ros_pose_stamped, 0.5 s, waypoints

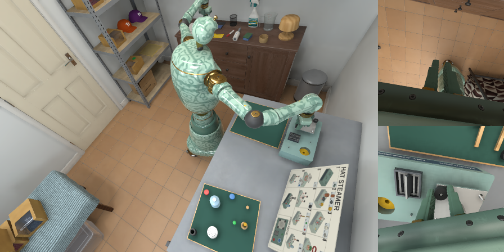R 411 -583 107, 0 1 -100, 47 88 0, 23. L 364 659 233, -1 0 -100, 62 -78 -1, 11. Base. Camera -218 -971 1072, 4 58 -81, 92 -33 -19
right_pose: {position: {x: 0.4107, y: -0.5832, z: 0.1075}, orientation: {x: -0.241, y: -0.970, z: -0.003, w: 0.003}}
right_gripper: {position: 0.0234}
left_pose: {position: {x: 0.3640, y: 0.6590, z: 0.2329}, orientation: {x: -0.944, y: -0.329, z: 0.004, w: 0.004}}
left_gripper: {position: 0.0108}
base: {forward: 0.0000, left: 0.0000, turn_left: 0.000}

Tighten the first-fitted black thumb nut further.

right_pose: {position: {x: 0.4106, y: -0.5833, z: 0.1077}, orientation: {x: -0.244, y: -0.970, z: -0.004, w: 0.003}}
right_gripper: {position: 0.0382}
left_pose: {position: {x: 0.3634, y: 0.6593, z: 0.2333}, orientation: {x: -0.944, y: -0.329, z: 0.005, w: 0.004}}
